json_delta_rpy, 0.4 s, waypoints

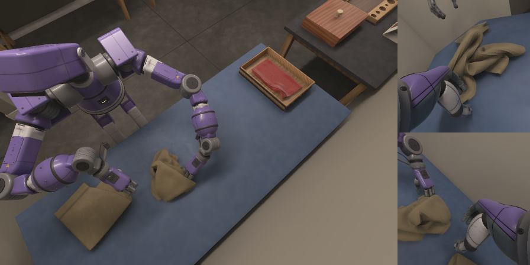R 475 -110 203, 0 0 -100, 96 27 0, 50, tips 15 15 124, 21 79 125, 4 80 125, -13 80 122. L 566 150 18, 1 -9 -100, -10 99 -9, 35, tips 15 -22 124, 21 -72 125, 4 -71 125, -13 -73 122. Base. Camera 778 65 1059, -32 22 -92, 62 78 -3

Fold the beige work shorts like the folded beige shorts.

{"right": {"position": {"x": 0.3, "y": 0.1, "z": 0.0}, "thumb": {"thumb_x": 0.3, "thumb_y": -0.6, "thumb_z": -0.2}, "index": {"index_x": 0.0, "index_y": 0.2, "index_z": 0.0}, "middle": {"middle_x": 0.0, "middle_y": -0.2, "middle_z": 0.0}, "ring": {"ring_x": 0.0, "ring_y": -0.2, "ring_z": 0.0}}, "left": {"position": {"x": 1.3, "y": -0.5, "z": -1.2}, "rotation": {"roll": -1.5, "pitch": 0.1, "yaw": 0.0}, "grip": 0.17, "thumb": {"thumb_x": 1.5, "thumb_y": -16.5, "thumb_z": -3.5}, "index": {"index_x": -0.5, "index_y": 9.4, "index_z": -2.0}, "middle": {"middle_x": 0.1, "middle_y": 4.8, "middle_z": -1.3}, "ring": {"ring_x": 0.0, "ring_y": 6.2, "ring_z": 0.0}}, "base": {"forward": 0.0, "left": 0.1, "turn_left": 0.0}}
